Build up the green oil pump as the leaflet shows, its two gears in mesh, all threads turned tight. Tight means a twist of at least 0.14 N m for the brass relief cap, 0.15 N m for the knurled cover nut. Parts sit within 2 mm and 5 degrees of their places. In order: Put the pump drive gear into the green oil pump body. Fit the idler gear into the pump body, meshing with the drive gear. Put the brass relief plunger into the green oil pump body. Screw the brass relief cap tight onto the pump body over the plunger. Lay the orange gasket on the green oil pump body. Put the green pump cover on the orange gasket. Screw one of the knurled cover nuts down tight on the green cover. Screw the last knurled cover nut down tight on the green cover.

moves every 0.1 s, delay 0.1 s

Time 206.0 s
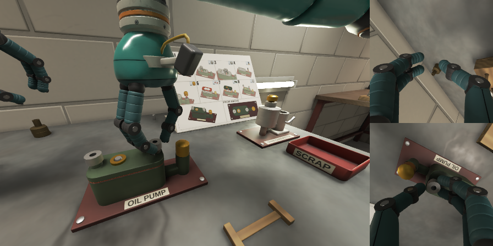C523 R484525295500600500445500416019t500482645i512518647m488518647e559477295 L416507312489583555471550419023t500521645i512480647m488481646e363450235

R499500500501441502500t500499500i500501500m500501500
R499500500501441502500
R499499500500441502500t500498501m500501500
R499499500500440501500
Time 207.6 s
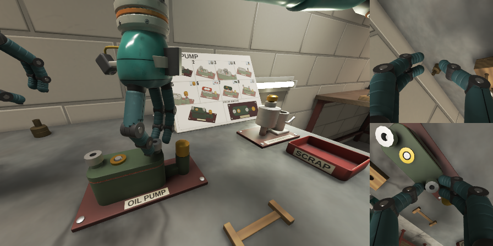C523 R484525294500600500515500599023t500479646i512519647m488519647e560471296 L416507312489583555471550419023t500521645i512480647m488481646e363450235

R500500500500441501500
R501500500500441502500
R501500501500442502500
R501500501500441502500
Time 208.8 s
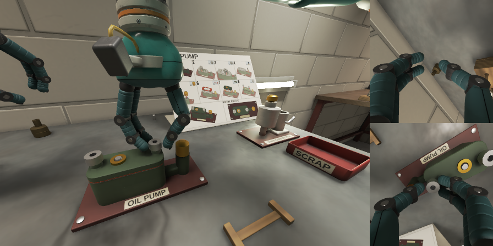C523 R485525294500600500400500508019t500482646i512517647m488518647e560470296 L416507312489583555471550419023t500521645i512480647m488481646e363450235

R500500500500501500500t500506500i500493500m500495500
R500500500500503500500t500501499i500499499m500498500
R500500500500508500500t500506497i500494497m500496498
R500500500500516499500t500512494i500490495m500492496
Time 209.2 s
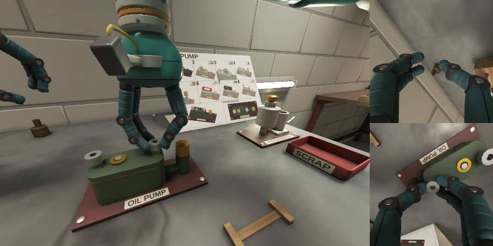C523 R484525294500600500401500512013t500484646i512515648m488515647e560470296 L416507312489583555471550419023t500521645i512480647m488481646e363450235

R500500499500533499500t500516493i500487495m500489495
R500500499500550499500
R499499500500557499500
R499499500499558499500
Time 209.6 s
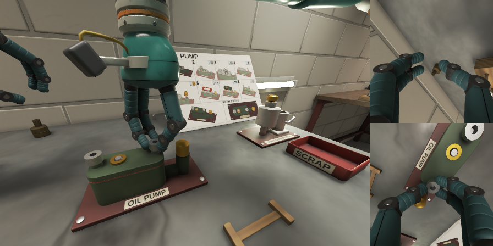C523 R484525294500600500423500564010t500486645i512514647m488513646e560470296 L416507312489583555471550419023t500521645i512480647m488481646e363450235

R499500500499558499500
R499500500500559498500
R499499501500559498500
R499499501500558498500
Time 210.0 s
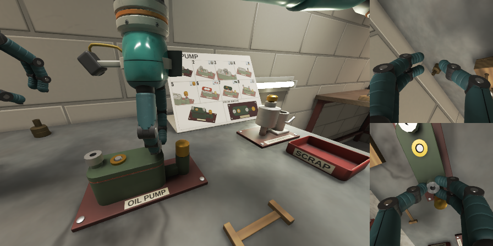C523 R484525294500600500500500600010t500486645i512513647m488513646e560471296 L416507312489583555471550419023t500521645i512480647m488481646e363450235

R500500501500559498500
R500500501500558499500
R500500501500558499500
R500500502499559498500
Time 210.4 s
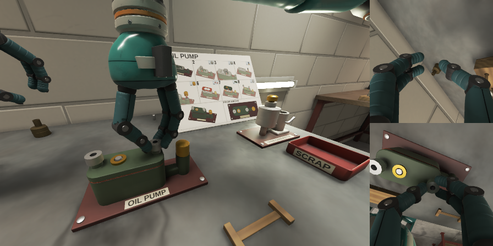C523 R484525294500600500577500563010t500486645i512513647m488513646e559472296 L416507312489583555471550419023t500521645i512480647m488481646e363450235

R500500502499559498500
R501500501500559498500
R501500501500558498500
R501500501500558498500
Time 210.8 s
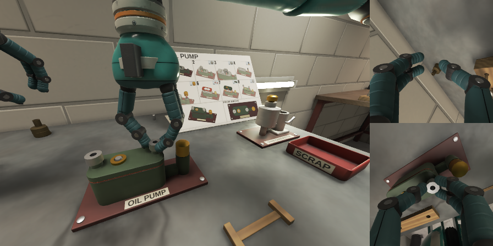C523 R483525294500600500598500480010t500486645i512513647m488513646e559473296 L416507312489583555471550419023t500521645i512480647m488481646e363450235

R502500501500559498500
R502500501500558499500
R502500501500558499500
R502500500499558498500
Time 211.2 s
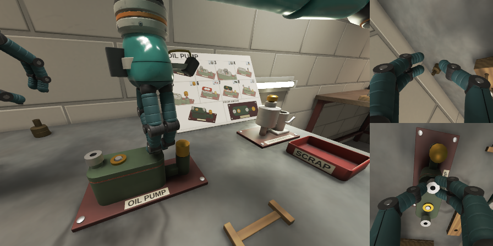C523 R484525295500600500547501412010t500486645i512513647m488513646e559474296 L416507312489583555471550419023t500521645i512480647m488481646e363450235

R502500500499559498500
R502500500500559498500
R502500499500559498500e501507499
R502500499500558499500
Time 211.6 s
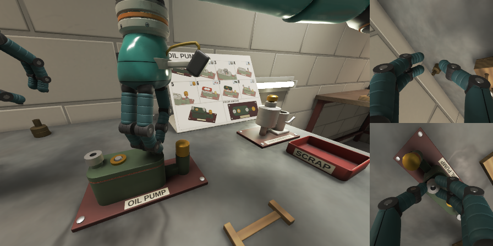C523 R484525295500600500461500408010t500486645i512513647m488513646e559475296 L416507312489583555471550419023t500521645i512480647m488481646e363450235

R502500499499558499500
R501500499499554499500
R501500499500534499500
R500500500500513499500t500512495i500489496m500492497
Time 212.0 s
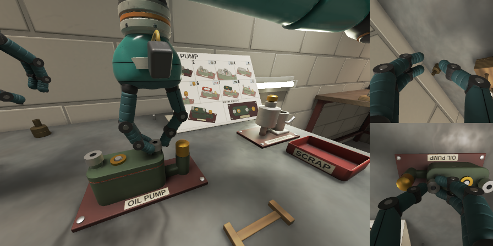C523 R484526295500600500407500464010t500487645i512514647m488514646e560478295 L416507312489583555471550419023t500521645i512480647m488481646e363450235

R500500500t500513495m500491497
Rt500514494i500488495
Rt500510496i500491497m500493498
R500500500500499500500t500503499i500497499m500497499
R500500500500498500500t500499500i500501500m500501500
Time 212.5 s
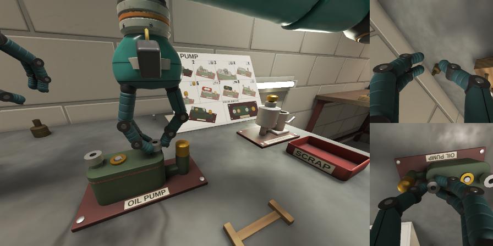C523 R484525295500600500405500469010t500486645i512514647m488514646e559478295 L416507312489583555471550419023t500521645i512480647m488481646e363450235

R500500500500494500500t500498500i500502500m500502500
R500500500500487501500t500497500i500503500m500503500
R500500500500470501500t500496500i500504500m500504500
R500500500500454501500
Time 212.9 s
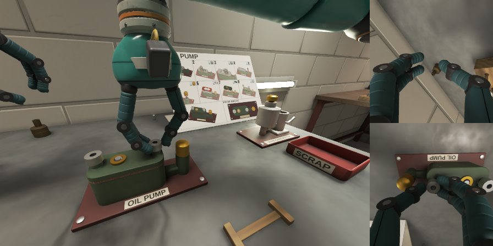C523 R484525295500600500411500454016t500483646i512517647m488517646e559478295 L416507312489583555471550419023t500521645i512480647m488481646e363450235

R499500501500447501500m500503500
R499500501500444502500m500501500
R499500500500444502500t500499500
R499500500501445502500i500500499
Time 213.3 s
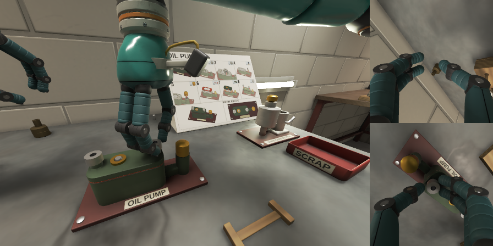C523 R484525295500600500472500404022t500481646i512519647m488520646e559476296 L416507312489583555471550419023t500521645i512480647m488481646e363450235

R499500500501445502500t500499500
R499500499500444501500
R499500499500444501500
R499500500500444502500
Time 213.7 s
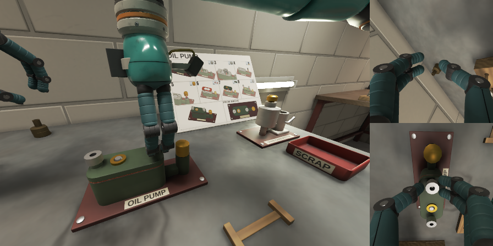C523 R484525295500600500553500415022t500480646i512519646m488520646e559475296 L416507312489583555471550419023t500521645i512480647m488481646e363450235

R500500500500445502500
R500499499500445501500
R500499499501445501500
R500500499500444502500
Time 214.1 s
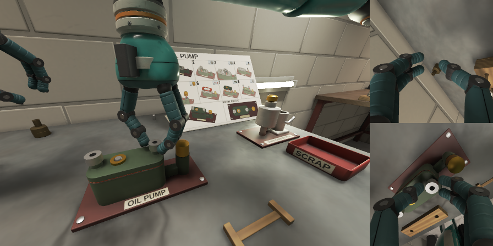C523 R484525294500600500598500483023t500480646i512519646m488520646e559473296 L416507312489583555471550419023t500521645i512480647m488481646e363450235

R500500499500445502500
R500500499500445502500
R500500499500444501500
R501500499500444501500
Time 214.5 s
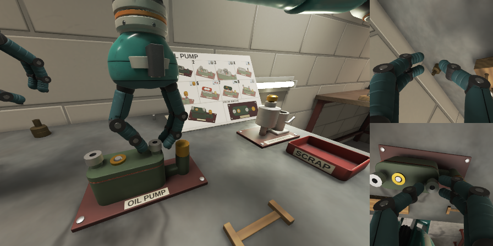C523 R484525294500600500579500562023t500480646i512519646m488520646e559472296 L416507312489583555471550419023t500521645i512480647m488481646e363450235

R501500500500445502500
R501500500500444502500
R501500500501444502500
R501500500501445502500
